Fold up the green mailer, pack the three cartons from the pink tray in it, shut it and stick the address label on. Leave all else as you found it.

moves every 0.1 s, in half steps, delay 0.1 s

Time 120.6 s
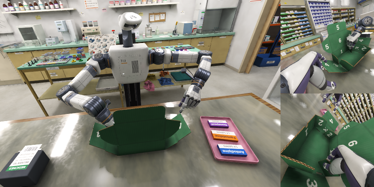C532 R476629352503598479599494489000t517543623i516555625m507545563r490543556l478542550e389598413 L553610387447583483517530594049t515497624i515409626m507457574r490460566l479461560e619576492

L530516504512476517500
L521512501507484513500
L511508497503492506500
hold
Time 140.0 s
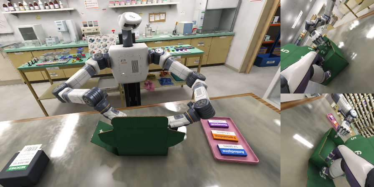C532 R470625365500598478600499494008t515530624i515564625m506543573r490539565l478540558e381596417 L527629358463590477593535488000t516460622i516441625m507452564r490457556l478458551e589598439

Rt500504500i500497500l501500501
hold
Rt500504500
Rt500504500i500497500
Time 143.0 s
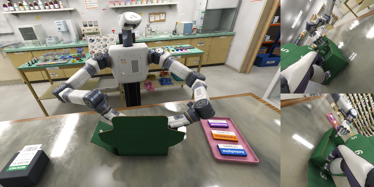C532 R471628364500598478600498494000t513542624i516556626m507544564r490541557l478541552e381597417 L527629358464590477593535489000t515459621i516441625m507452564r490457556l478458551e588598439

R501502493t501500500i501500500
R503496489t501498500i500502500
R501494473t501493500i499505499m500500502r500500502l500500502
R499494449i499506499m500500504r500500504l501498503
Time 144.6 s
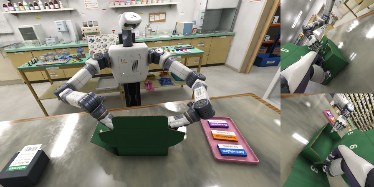C532 R469625354499598478600499493000t515537625i516554626m507543574r490540566l479539560e386595414 L527629358464590477593534488000t515459621i516441625m507452564r490457556l478458551e588598439

R503512491t500506500i500496499
R503518491t501510496i502488496m500500499r500500499l500500499
R503524491t502520491i504478490m500500497r500500497l501500497
R501528493t503528486i506470485
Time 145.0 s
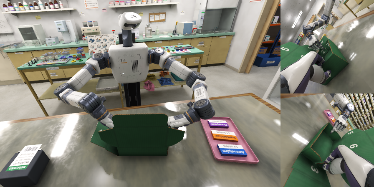C532 R470626354499598478600499493000t515539625i517551626m507543573r490540565l479539559e386595414 L527629358464590477593534488000t515459621i516441625m507452564r490457556l478458551e588598439

R500530494i505472485m500500497r500500497l501501497
R500532492i505474486m500500497r500500497l501501497
R498532490m500500497
R498532490t504527487m500500497r500500497l500500498
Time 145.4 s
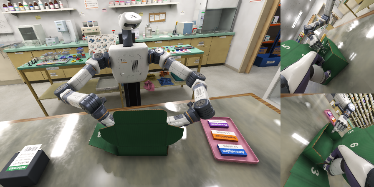C532 R470627355500597478600499493000t515539624i517550625m507543569r491540561l479540555e385596414 L527629358464590477593534488000t515459621i516441625m507452564r490457556l478458551e588598439

Ri505473486m500500497r499500497l500500498
hold
R500530489m500500497r500501497l500501498
Rt504524489i505475487m500500497r500501498 Lt501492498i502514495m500502500
R500524489t503521491i504478489 L501562490t501493498i502513495
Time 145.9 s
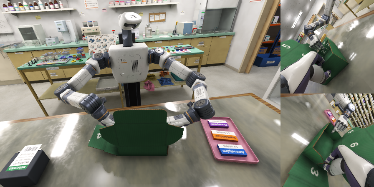C532 R470627355500597477600498493000t515539624i517551625m507543565r490541558l479540552e385596414 L527629358464590477593534489000t515459621i516441625m507452564r490457556l478458551e588598439

R500518489t503519493i504481492m500501498r500501499l500501499 L500564489i502512496
R500510489t503517494i503483493 L500564486t501494499
R500506489t503516494i503484493 Li502511496
R500506489t503515495i503485494m500501499r499501499
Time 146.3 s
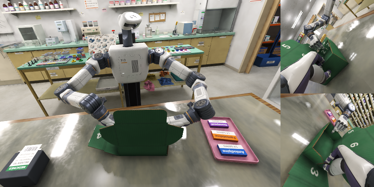C532 R470627355499598478600499493000t515539624i517551625m507544563r490542557l478541551e386596414 L527629358463590477593535488000t515460622i516441625m507452564r490457556l478458551e588598439

hold
Rt502514495i501485494 Lt501494498m500502500
L501564487
hold
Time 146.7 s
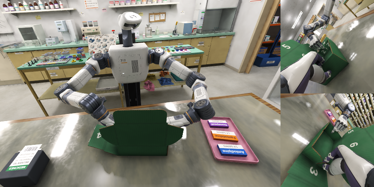C532 R469626355499598478600499493000t516539624i518551626m507545562r490542556l478541551e385596414 L526629358463590476593535488000t515461622i516441625m506452563r490457556l478458551e588598439

Rt503513495i503486495
hold
R503512486i502487495
R504514484
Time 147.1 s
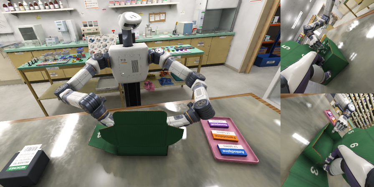C532 R469626355499598478600499493000t516538624i519551626m507545562r490542556l478541551e385596414 L526629358463590476593535488000t516461622i516441624m506452563r490457556l478458551e588598439

R504516482
R502518480i501490496
R502518480
hold
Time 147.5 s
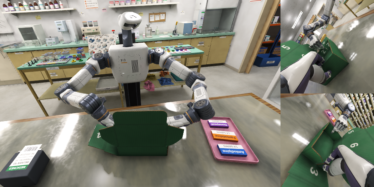C532 R470626354499598478600499493000t515537624i517549625m507545562r490542556l478541551e386596414 L526629358463590476593535488000t516461622i516441624m506452563r490457556l478458551e588598438

hold
L503558489
L501550487t501495499i501507498
L501536487t500498500i500503500m500501500
L503520486t500501500i500499500m500500501
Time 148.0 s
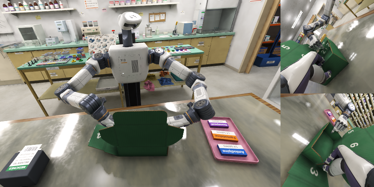C532 R470627353499598478600499493000t515536624i517549625m507545562r490542556l478541551e386596414 L526629357464590477593534488000t516461622i516441625m506452563r490457556l478458551e588598438

L503504489t500503500i500497500
L503484489t500505500i500496499
Ri501492497 L507460493t500505500e505470491
L510438496t500504501i500498500m500501501r500501501l500500501e508464494
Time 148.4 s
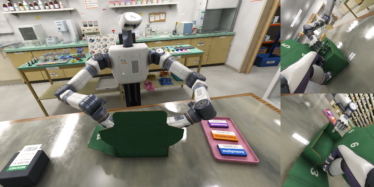C532 R470627352499598479600499493000t515536624i517549625m507545562r490542556l478541551e386596414 L527627356465591479594533489005t516465622i516437625m507452564r490457556l478458551e587597437

L513436498t500503500e510464496
L514444497r500500501
L511466497t500503501m500501503r500501502l500500501
Lt499504501i499499500m500501503r500503503l501503503
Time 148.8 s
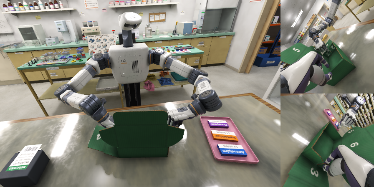C532 R470627352499598479600499493000t515537624i517549625m507545562r490542556l478541551e386596413 L530614356465591478594533489010t516469623i516435625m507453565r490458557l478458552e589589437

Lt499504501i499498500m500503505r500502506l501502504
Lt500504501m500501503l500501502
Lm500500503r500500504l500500502
Lm500500502r500499503l500500502
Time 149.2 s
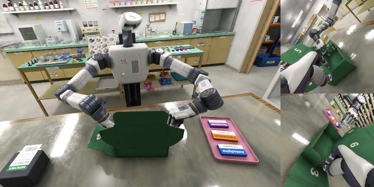C532 R470627352499598479600499493000t515537624i517549625m507545562r490542556l478541551e386596414 L530614356465591479594534489014t515473624i515433625m507456570r490460563l478460555e589589437

Lm500500502r500500502
L497502500m500500502r500500502
Ll500500502
Lm499500502
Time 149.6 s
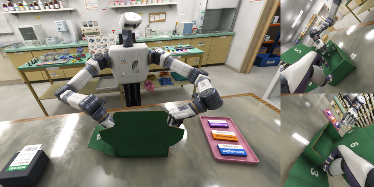C532 R470627352499598479600499493000t515537624i517549625m507545562r490542556l478541551e386596414 L529614356465591479594534489015t515474624i515432625m507455572r490460566l478461558e589589437

hold
Lm500501501l501500501
Lm500501501
Rt502509498i501496499
R497514494t500501500i500499500
R498514493t500498500i500502501
R500512492t500496500i499503501
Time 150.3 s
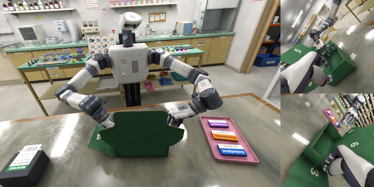C532 R470628352499598479600500493000t515536625i517551625m507545562r490542556l478541551e387596414 L529614356465591479594534489015t515474624i515432625m506457574r490460566l479461560e589590437

R501504493t500498499i499502500 L497500500t500497500i500501500
R501492496t500497500i499503501 L490498499501500496500t501493499i501505499m500500498r500500498l500500499
R501478499t500492500i498512500m500499504r500498502l500499502 L474496498504498487500t500499500i500500501m500500501r499500500l500501500
R500460503t500495500m500499506r500498506l500498505e497476494 L452496495508496480500t500495499i500504499m500500499r500500499l500500499
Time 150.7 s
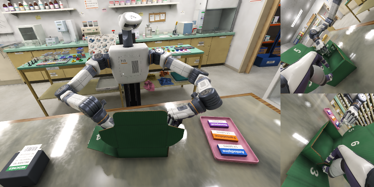C532 R470627351499598479600500493003t515531624i516555626m507545563r490542556l478541551e387596413 L528614356468593480595531490009t516470624i516435625m506457573r490460565l479461559e588588436

R499446507500500497500t500496500i498512500m500499505r500500505l500499504 L433494494509494473500t499498501i499502501m500500501r500500501l500500501
R492438514501502496500t501500500i499506500m499499507r500500503 L428496495512494470500t500501500i500501500
R481442517504504490500t501500500r500500502l501500502 L436500494511496471500t500497499i500504499m500499500r500500499l500500499
R464454515507508481500t500501500i500500499m500500505r500500502 L455512495508496480500t500499500i500501500m500500501r500500501l501500500
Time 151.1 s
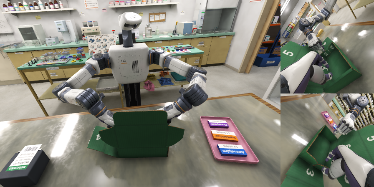C532 R469616353502598480600497492011t515528624i515566626m506543571r490541562l478540556e385591413 L515613355486598486599513495008t515469624i516436625m506457574r490460566l479461560e581582429

R447466513511512471500t499500500r500501503 L472522498507498487500t500494499i500505499m500500499r500500499l500500499
R439474511512516467500r500500502l500500502 L482526499505498491500t500500501i500501501m500500501r500500501l500500501
R437476511513516466500t500499500r500500502 L486526500504500493500t500497500i501504500
R435476510513516466500l500500502 L486526500504500493500i500503501
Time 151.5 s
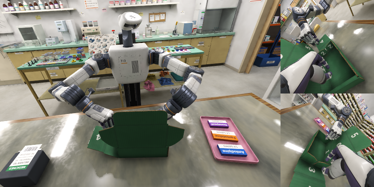C532 R459609356520597486596477481011t515528624i515566625m507544574r490541564l478540558e373594421 L511618355494599490600506496003t515466624i516440625m506456574r490460566l479461560e576582426

R435478510513516466500i500501500r500499501 L487528499504500493500t500496499i500504499m500500499r500500499
R434484509513516466500r500499501e443512556 L487528499504498493500t500498500i500502500m499500500r500499500
R429496507513516466500t500499500l501499501 L486528500503500494500t500498500i501504499m500500499
R424510505513516466500 L489528500503500497500i500501501m500500501r500500501e490504496
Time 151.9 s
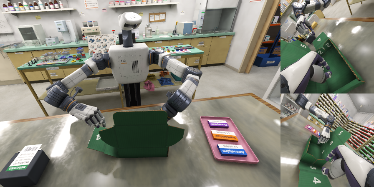C532 R446606358541591490585458469013t515527624i515566625m507544574r490540566l478539559e362597432 L508623355499600492600501497000t515463624i516444625m506456574r490459566l478461560e573583424

R419526503513516466500t500499500i500501500 L492528500503500497500t499497500i500504500e491506497
R418538502512514467500 L493528499i500504500e493504496
R425546503511514469500t500499500 L493528499t500497501i501505500
R442544503509512473500 L496524499t500497501
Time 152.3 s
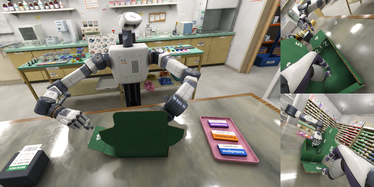C532 R431612359560580492570443457014t515526624i515567625m507544574r490540566l479539560e355603445 L507629355500600493600500497000t515461624i516447626m506456575r490460567l478461560e572584424

R465538505508510480500 L497520500t500497500i500502500
R489532506507506487500 L500516500t501494498i501507498m500500499r500500499l500500499
R503528506504504493500 L500514500t501494498m500500497r500500497l501500497
R513522504503502494500 L500512500t501495498i501506498
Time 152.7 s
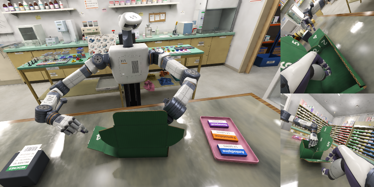C532 R427618360568573492561438451014t515526624i515567625m507544574r490540566l479539560e354607450 L507632355500600493600500497000t515460625i517449626m506456574r490460566l479461559e571586424

R513516504 L500508500m500500497r500500497
R509510503 L500504500i500504499m500500497r500499498l500499498
Lt500496499i500499500m500500499r500499499l500499500
Li501500500m500500501r500500501l500500501
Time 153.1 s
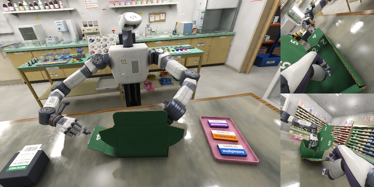C532 R429620361569572492560437450014t515526624i515567625m507544574r490540566l479539560e354608451 L507633355500600493600500497000t515460625i517449626m506456570r490459562l479460556e571587424

Lt501493498i501504498m500500501r499500500l500500501
Lm500500499r500500499l500500499
Lm500500498r500499498
R499498501 Lm500500498
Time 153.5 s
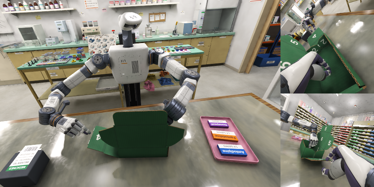C532 R429620361569572492560437450014t515526624i515567625m507544574r490540566l479539560e354608451 L507633355500600493600500497000t515459624i517448625m506456570r490459563l479460556e571587424

R499496504 L501498501i501505499m500500498r500500499l500500499
R499494507 Lt501495499r500500499
R500494508 L500496503
R500494506 Lt500496498
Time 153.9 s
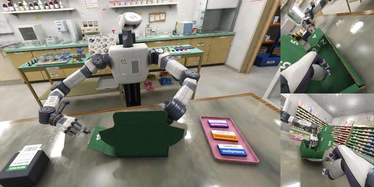C532 R429619362569572492560437450014t515526624i515567625m507544574r490540566l479539560e354608451 L507633355500600493600500497000t515459625i517448626m506456568r490459561l478460555e571586424

R500498503
hold
Li500504498
hold
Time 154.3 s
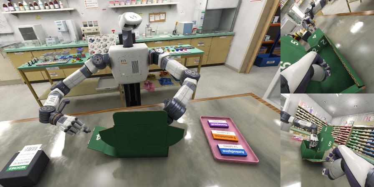C532 R429619362569572492560437450014t515526624i515567625m507544574r490540566l479539560e353608452 L507633355500600493600500497000t514459624i517448626m506456568r490459561l478460555e572586424

R497502500t500502500i500499500
R494512500503502497500t500501500i500500501 Lt501496499
R490526499507504496500t500501500i500499500 L500502500i501504499
R489544497511508494500e502510510 L500504500
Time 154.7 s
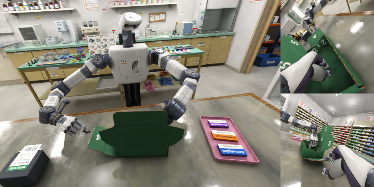C532 R428621362570571493558438448013t515527624i515567626m507544574r490540566l479539560e353609452 L507633355500600493600500497000t514459624i517448625m506456568r490459561l478460555e572586424

R491550497511508494500e502510510 L500512500
R510542498508506494500e507514504 L500526500500498500500i501504499
R530520498i500501500e511516494 L500538500
R542494499497498503500 L501536499
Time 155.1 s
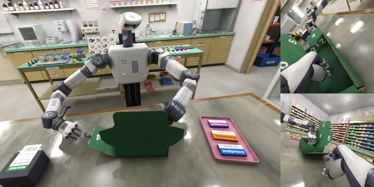C532 R428628362572569494554439443013t515527624i515566625m507544574r490540566l479539560e354610454 L506636355500600493600500498000t515459624i518448626m506456568r490459561l478460555e571587424

R544474498490492507500t500498500i500502500 L504536501t500496498i500502499
R544458495482486510500 Lt502483493i502515493
R541454492478482512500t500496500i499503500 Lt504471486i505526486m500500499r500499499l501500499
R539452491473478516500 L506536497t506466483i507531482m500500497r500499497l501499498
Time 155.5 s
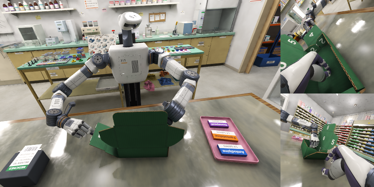C532 R438621362568573492562437454016t515525624i515568625m507544574r490540566l479539560e357610448 L506636356499600492600501498000t513459623i517451625m506456568r490459561l478460555e571589424

R539458491474478519500t501496500i500504500 Lt506467483
R539464491474478522500t500498500 Lt507467483m500500497l500499498
R539470491474478522500t500496500i500505500 Lm500499498r499499498l500500498
R541476489475478523500 Lt509468484i506528483m500499498r499499498l500499498
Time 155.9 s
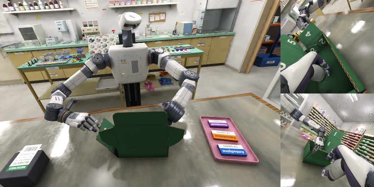C532 R444614361559580487576440476021t515521624i515572625m507544574r490540566l479539560e361607440 L505637356499600492600501498000t508454622i518454624m506456564r490458558l479459552e571589424

R544484489478478523500t500496500i500505500 Lt510470485
R547490492478478526500t500497500e529476456 Lt509481491i503514491
R547498492478480526500t500496500i500505500
R549500492479482530500i500504500
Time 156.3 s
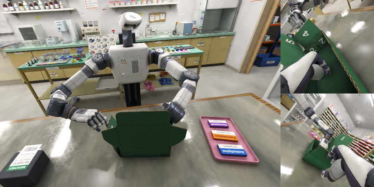C532 R453611359547586482588452497028t515517624i515577625m507544574r490540566l479539560e367603431 L506638355500600493600500498000t509444618i520466618m506454564r490457556l478458551e571589424

R554502490482488533500t500497500i500505500 Lt507504504i499493504
R559500490488494536500 Lt507505504i499492504m500502502r500501502l500501502
R566502491492502537500 Lt507507505i498490505m500502504r500501503l501502503
R569512491498506537500i500501500 Lt507511505i498486505m500502506r500502505l501502505
